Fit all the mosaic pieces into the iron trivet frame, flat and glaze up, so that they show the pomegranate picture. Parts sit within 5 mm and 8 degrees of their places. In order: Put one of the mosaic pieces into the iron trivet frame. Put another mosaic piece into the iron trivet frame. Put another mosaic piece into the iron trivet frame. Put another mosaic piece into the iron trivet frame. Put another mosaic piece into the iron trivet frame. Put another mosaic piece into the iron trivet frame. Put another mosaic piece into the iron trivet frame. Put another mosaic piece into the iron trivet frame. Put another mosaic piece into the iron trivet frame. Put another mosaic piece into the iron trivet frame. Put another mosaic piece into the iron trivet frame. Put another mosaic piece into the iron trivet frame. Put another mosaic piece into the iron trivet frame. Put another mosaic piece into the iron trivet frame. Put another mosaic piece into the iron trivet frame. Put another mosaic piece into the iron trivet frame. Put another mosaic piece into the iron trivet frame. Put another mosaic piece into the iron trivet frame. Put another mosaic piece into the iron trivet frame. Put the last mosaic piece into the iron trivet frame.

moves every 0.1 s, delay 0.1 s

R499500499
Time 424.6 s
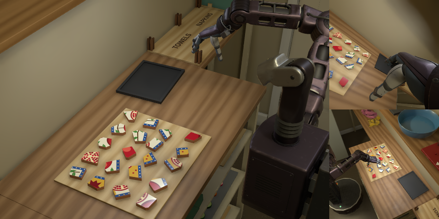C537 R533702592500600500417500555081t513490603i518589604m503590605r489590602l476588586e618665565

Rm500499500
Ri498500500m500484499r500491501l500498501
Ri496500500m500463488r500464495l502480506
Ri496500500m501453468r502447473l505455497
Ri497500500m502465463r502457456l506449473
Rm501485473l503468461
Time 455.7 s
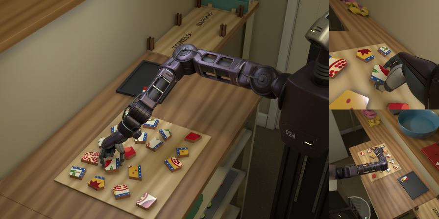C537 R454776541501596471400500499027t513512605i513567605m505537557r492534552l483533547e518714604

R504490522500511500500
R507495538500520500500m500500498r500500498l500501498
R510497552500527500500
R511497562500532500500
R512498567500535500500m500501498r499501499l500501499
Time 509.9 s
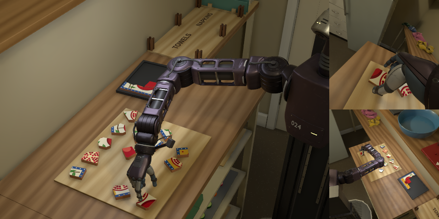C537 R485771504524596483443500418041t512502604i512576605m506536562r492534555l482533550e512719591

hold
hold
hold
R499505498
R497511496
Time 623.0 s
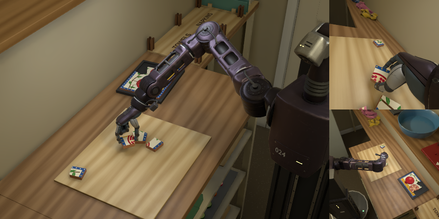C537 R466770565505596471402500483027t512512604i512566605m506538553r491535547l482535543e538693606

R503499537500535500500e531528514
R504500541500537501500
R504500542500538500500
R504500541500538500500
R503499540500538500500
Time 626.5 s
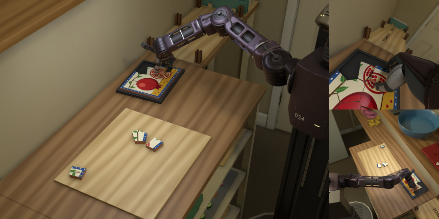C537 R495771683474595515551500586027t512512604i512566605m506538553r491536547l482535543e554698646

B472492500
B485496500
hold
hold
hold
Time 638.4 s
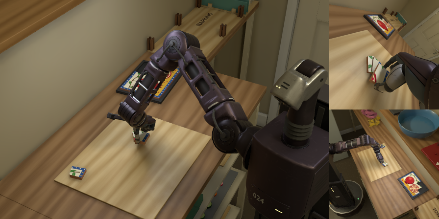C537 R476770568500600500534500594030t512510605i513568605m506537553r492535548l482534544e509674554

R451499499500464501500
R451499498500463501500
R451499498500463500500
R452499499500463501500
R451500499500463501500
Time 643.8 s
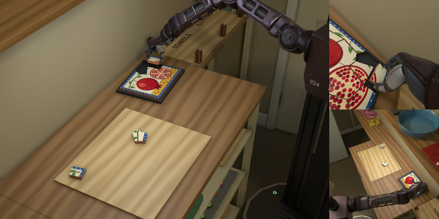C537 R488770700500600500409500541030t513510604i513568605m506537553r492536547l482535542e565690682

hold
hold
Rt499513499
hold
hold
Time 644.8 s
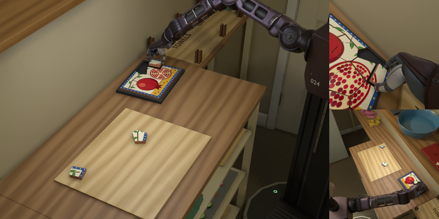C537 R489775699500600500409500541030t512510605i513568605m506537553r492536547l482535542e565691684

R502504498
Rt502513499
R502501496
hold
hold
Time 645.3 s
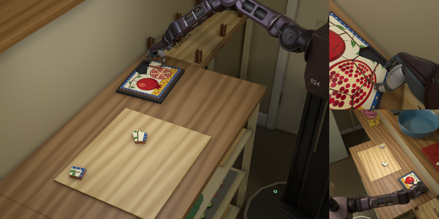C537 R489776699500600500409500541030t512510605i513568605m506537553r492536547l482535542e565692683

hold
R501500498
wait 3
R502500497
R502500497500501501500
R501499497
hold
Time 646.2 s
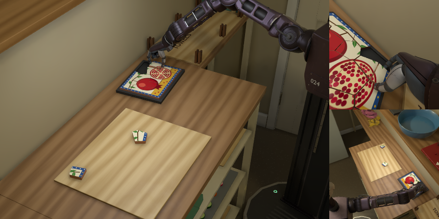C537 R489776698500600500409500542030t512510605i513568605m506537553r492536547l482535542e565692683

hold
hold
R501499499
R501500500500500499500t501510499i501491499
Rt500503500i500497500
Rt500499500i500501500
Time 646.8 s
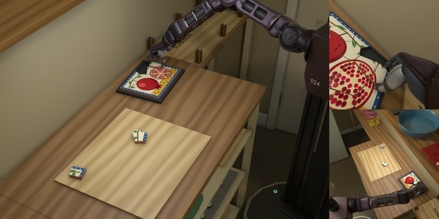C537 R489776699500600500409500542031t513510605i513568605m506537553r492536547l482535542e565692683

R501499498t500497500i500503500
Rt500496500i500503500
hold
Ri500502500m500499504r500500503l500499503
Rm500500505r500499503l500499502
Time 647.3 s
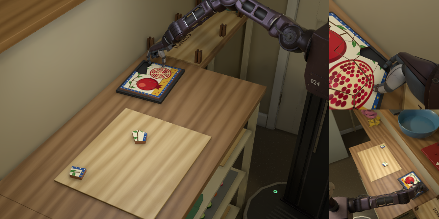C537 R489776698500600500409500542036t513506605i513572605m506537554r492536547l482535543e565692683

Rm500500506r500498506l501498505
R501497498t500501500m500500505r500500504l500499502
R501493498m500500504r500500503
R501489498r500500502l500500501
R501486497t500498500i500502500
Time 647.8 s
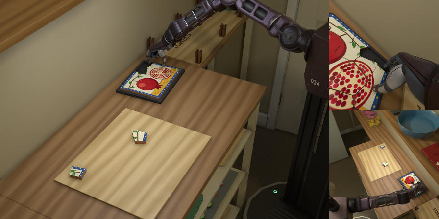C537 R489774698500600500409500542036t513506605i513573605m506537561r492534553l482533547e565691684

R500487488500499500500r500500502
R498489476500497500500m500500501l500500501
R496492459500495500500r500500501l500500501
R494495445500494500500l501500502
R493497433500492500500
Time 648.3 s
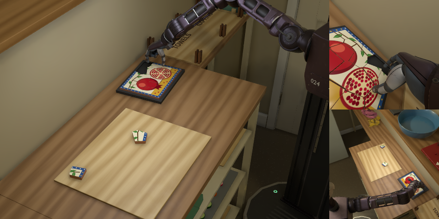C537 R488770688500600500408500538039t513504605i513574605m506537562r492534555l482533548e566688683

R492499428500491500500l500500501
R492499426500491501500
R493500426500492501500
R493500426500492500500
R492500426499491500500
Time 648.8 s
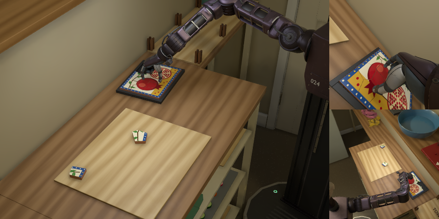C537 R484769654500600500403500525040t513504605i513574605m506537562r492534555l482533550e561695681

R492500427499491500500
R492500427500491500500
R493500426500492500500
R492500426500492500500
R493501426500491501500e479535449
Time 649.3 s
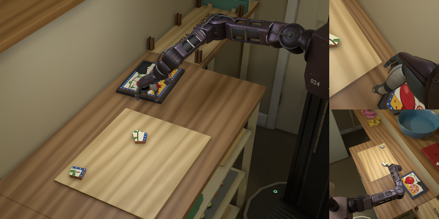C537 R480770619500600500401500511040t513504605i513574605m506537562r492534555l482533550e551716669

R493503427500491501500e482527446
R493505431500492501500
R494507437500493500500
R496508449500494500500
R497507464500496501500
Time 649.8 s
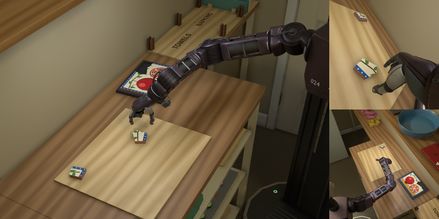C537 R477772586501600501400501498040t513504605i513574605m506537562r492534555l482533550e543730642

R499504481499498501500
hold
hold
hold
hold
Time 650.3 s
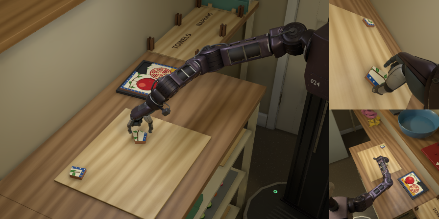C537 R476774579500600500400500495040t513504605i513574605m506537562r492534555l482533550e542732634

hold
R501500501
hold
R501499501
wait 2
R501504500
R501509500
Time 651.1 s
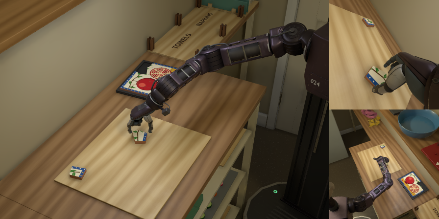C537 R476774579500600500400500495040t513504605i513574605m506537562r492534555l482533550e542732634

R501511500501499500500
R501509499
R501506500
R501504500t500503500i500495500
hold
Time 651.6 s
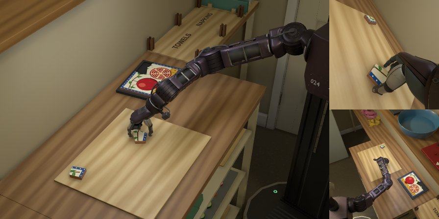C537 R476778579500600501400500494040t513504605i513574605m506537562r492534555l482533550e543733633

Rt500503500i500495500
Rt500503500i500495500
Rt500503500i500495500
Rt500503500i500495500
Rt500500499i500499500
Rt500505500i500495500m500500499r500500499
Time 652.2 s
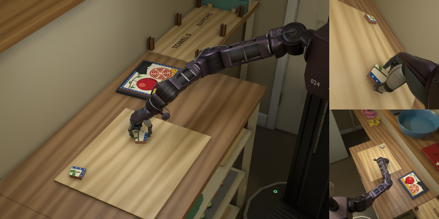C537 R476779579500600501400500494032t513507604i513567605m506537562r492534555l482533550e543734633

Rt501510500i501490499m500500497r500500497l501500498
Rt501512499i501488498
Rm500500497
R501495500t500514499i501487498m500500497r500500498l500500498
R501491500r500500498
R501484500m500500497r500500498l500500498
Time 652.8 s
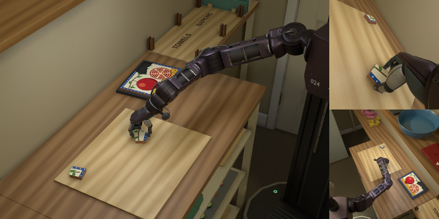C537 R476778579500600501400500494030t513509605i513565605m506537558r492534552l482533547e543734633

R503482500r499500498l500501498
R507484503500495500500
R513490507500489500500m500500498r500500498l500501498
R520494513500482500500
R527496517500476500500
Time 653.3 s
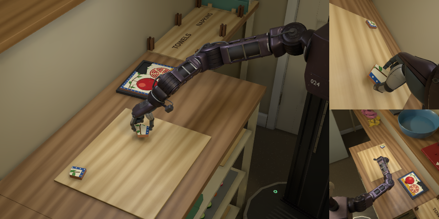C537 R479772582500600501402500482030t512509605i512565605m506537554r492534549l482534544e543731641

R532497520500470500500m500501498r500501499l500501499
R534498522500467499500
R535499522499466499500
R536499522499466499500
R536499522500466499500r499501499
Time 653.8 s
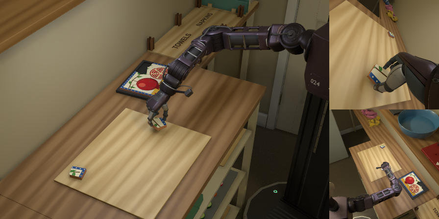C537 R495771592500600500424500436030t512509605i512565605m506538552r492535548l482535543e549722663

R536499523500466499500
R536500523500466499500
R535500522499466500500
R533500520500468500500
R530501519500470500500
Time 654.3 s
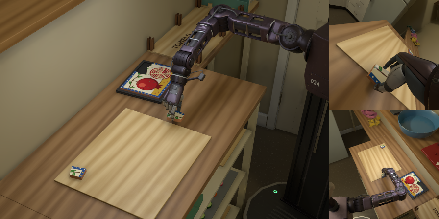C537 R510771602500600500464500407030t512509605i512565605m506538552r491536547l482535543e554710674

R525502515500476499500
R518501511500483499500
R510501505500491499500
R504500502500496500500
hold
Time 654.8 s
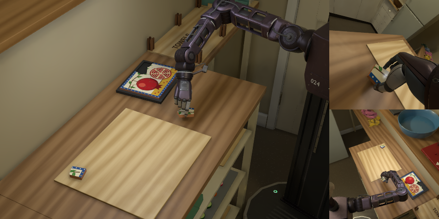C537 R519772608500600500493500400030t512509605i512565605m506538552r491536547l482535543e557703677

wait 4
R501500498
hold
hold
R500499499
hold
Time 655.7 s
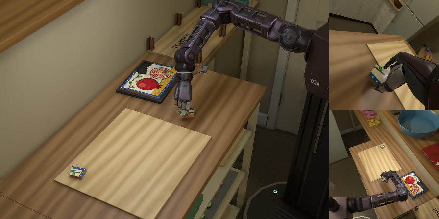C537 R518772607500600500494500400030t512509605i512565605m506538552r491536547l482535543e557703677

hold
B496499500
B484496499
B468493498
B456491497
B454491497
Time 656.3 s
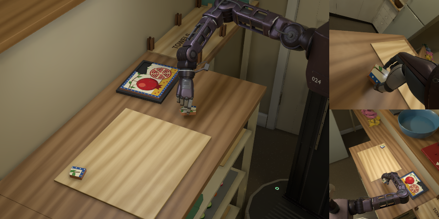C537 R522773614500600501493501400030t512509605i512565605m506538552r491536547l482535543e560703683

B463492498
B480495499
hold
hold
hold
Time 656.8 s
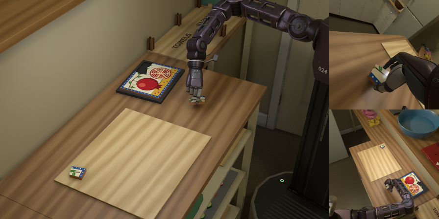C537 R529772626500600500493500400030t512509605i512565605m506538552r491536547l482535543e568703696

hold
hold
hold
hold
R501508498
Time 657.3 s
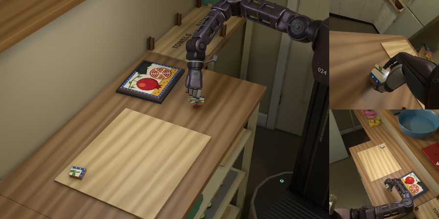C537 R529772627500600500493500400030t512509605i512565605m506538552r491536547l482535543e569703696

R502515498
R502517498
R501514499
R501510499
R501509499
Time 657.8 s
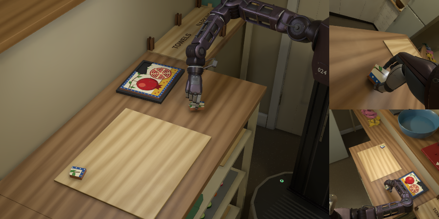C537 R530778626500600500493500400030t512509605i512565605m506538552r491536547l482535543e568706695

R501506499500499500500
R501504499t500510499i501490499
Rt500503500i500497500
Rt500499500i500501500
Rt500497500i500503500
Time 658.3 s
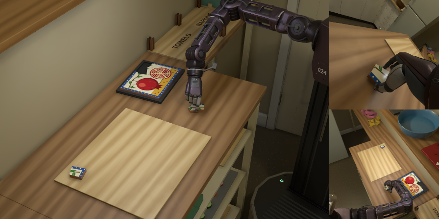C537 R530781626500600500494500400032t512508605i512567605m506538552r491536547l482535543e567707695

Rt500495500i500505500
Rt500495500i500507500m500499504r500500503l501498502
Rt500499500i500505500m500498506r500499503l500499502
Ri500502500m500499507r500498506l500499504
Rm500500505r500500503
Rm499500504r500500503
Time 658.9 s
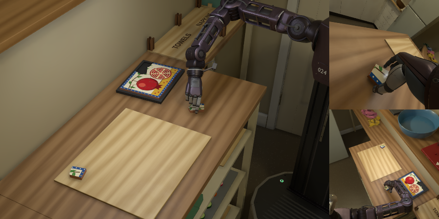C537 R530781626500600500494500400038t512504605i512573606m506536559r491534552l481534546e567708695

Rt500501500l500500501
Rr500500502l500500501
Rl500500501
R500497499l501500501
R500493499r500500501
R501489499l501500501
R501485500500501500500t500499500i500501500r500499501
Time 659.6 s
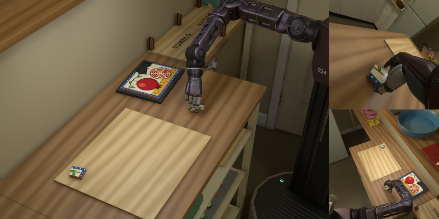C537 R530779626500600500494500400037t512505605i512573606m505536562r491535555l482534549e567707695

R502481501500506500500
R503479504500512501500l500499501
R505482507501521502500
R506486510501528503500
R507492509501529503500e510467503
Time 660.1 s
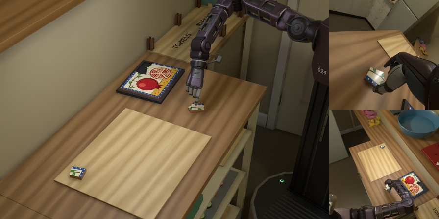C537 R530771628498600501474501403038t512505605i512574606m505536562r491534556l482533550e570699697

R508496507501527502500e508480503
R507499507501527502500
R507500509502532502500
R507500511502536503500
R507499511502538503500
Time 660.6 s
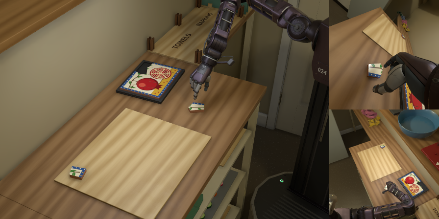C537 R534770634496600506428501431038t512505605i512574606m505536562r491534556l482533550e575691701

R506499511502538503500
R506499511503538502500
R506500511504536502500
R505500508503527501500
R504500505502517500500
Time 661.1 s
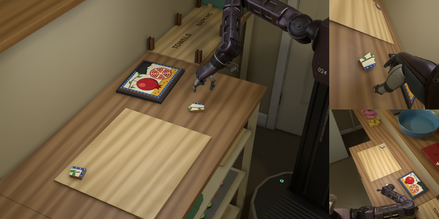C537 R537770640497599512402500482038t512505605i512574606m505536562r491534556l482533550e573698700

R503500503501511500500
R502499503502510500500
R502500502501510500500
R502500502501510500500
R502500503501509500500
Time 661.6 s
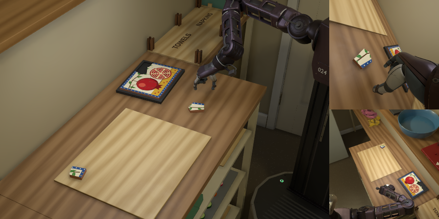C537 R538770641500599514400500498038t512505605i512574606m505536562r491534556l482533550e571700698

R502499504502510500500
R502499504501510500500
R503500503502510499500e487467480
R503500501501510500500e487469478
R503501500501510500500e488476479
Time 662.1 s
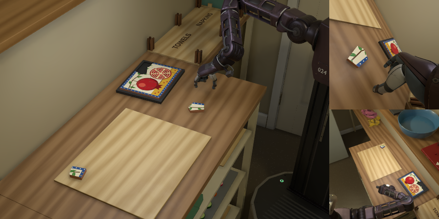C537 R539769644502599516401500514038t512505605i512574606m505536562r491534556l482533550e568696695

R503500500501509500500e491482482
R502500502501509499500e493485485
R502500503501510499500e493486484
R503500505502518499500e491483479
R506500509503527499500e489478469
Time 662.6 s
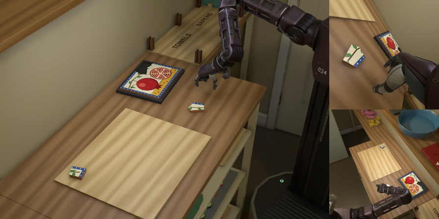C537 R540770645506598516406500534038t512505605i512574606m505536562r491534556l482533550e563685684

R507499511503535498500e489473461
R507499512503537498500e491474459
R507499513503538498500e494475461
R507500514503538497500e497479465
R507500515502538497500e499482468
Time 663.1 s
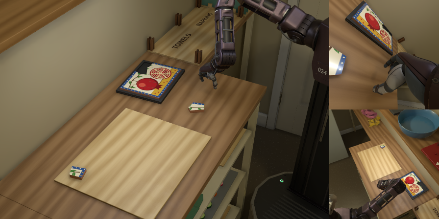C537 R543770650518597514437500578038t512505605i512574606m505536562r491534556l482533550e559676669

R507501514502538497500e499489476
R507503513501536497500e498499490
R507505513501534496500e497504496
R506507511500528497500e497506499
R505506508500521498500
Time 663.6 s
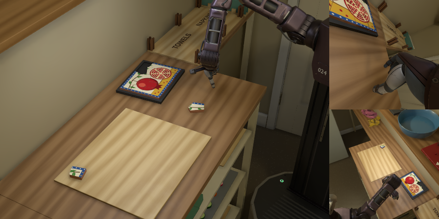C537 R546772657528596501496500600038t512505605i512574606m505536562r491534556l482533550e558672659

R504504504500513499500
hold
hold
hold
B502501500
R501500500 B511503500
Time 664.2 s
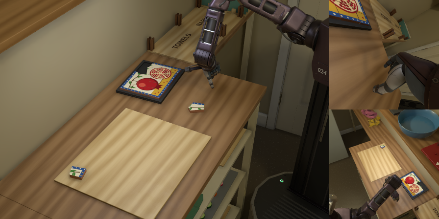C537 R547773658529596498508500600038t512505605i512574606m505536562r491534556l482533550e558673660

B526507500
B541511500
B551514501
B555515501
B553515501
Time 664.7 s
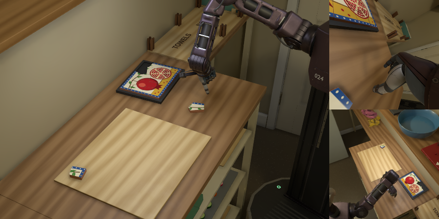C537 R538773642529596498507500600038t512505605i512574606m505536562r491534556l482533550e547674641

B545512500
B531509500
R502499502500500500500 B515504500
R503499503
hold
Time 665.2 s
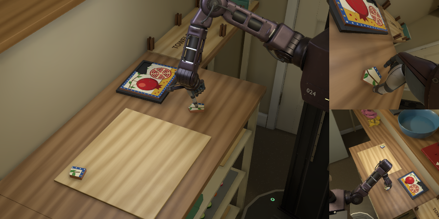C537 R529773626530595498507500600038t512505605i512574606m505536562r491534556l482533550e540673629

hold
hold
hold
hold
hold
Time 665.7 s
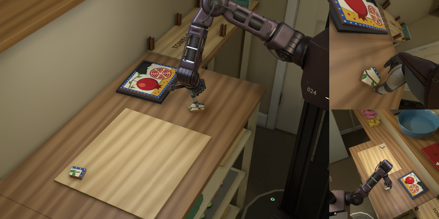C537 R530773627530596498507500600038t512505605i512574606m505536562r491534556l482533550e540674629

R501506499
R500513498500499500500
R500515498
R500512499
R501510500
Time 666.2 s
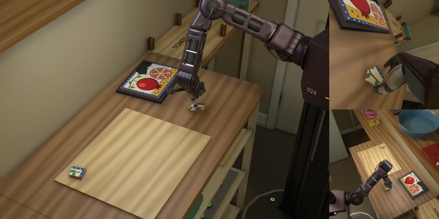C537 R529777626530595498506500600038t512505605i512574606m505536562r491534556l482533550e539677628

R501509500
R501506500
R501504500t500503500i500496500
hold
Rt500503500
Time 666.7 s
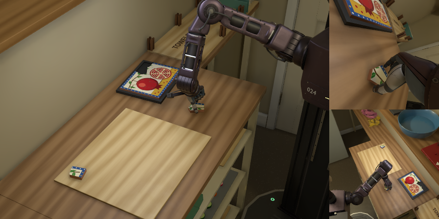C537 R529781627530595498506500600037t512505605i512573606m505536562r491534556l482533550e537680627

R501499499t500503500i500496500
Ri500496500
Rt500503500i500496500
Rt500503500i501500500
Rt501502500i501497500
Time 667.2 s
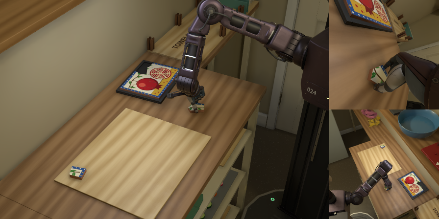C537 R529781626530595498506500600031t512509605i512568606m505536562r491534556l482533550e537680627

Rt501506499i501492499m501500499r500500498l500500499
Rt501510499i501487498m501500497l501500498
R501499500t501511499r500500497
R501496500t500514498i501487498m500500497l501501498
R501491500m500500497r500500498l501500498
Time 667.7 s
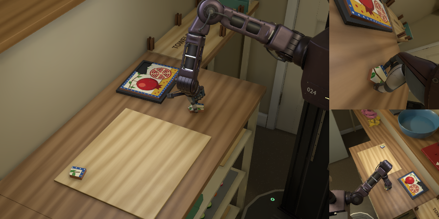C537 R529781627530595498506500600029t513510604i513566605m506536559r491534553l482533548e537680627

R501485500r500500498
R500481501500499500500t501513499m500500497r500500498l500500498
R494482507500495500500
R487485515500490500500m500500497r500500498l500500498
R476490527500483500500
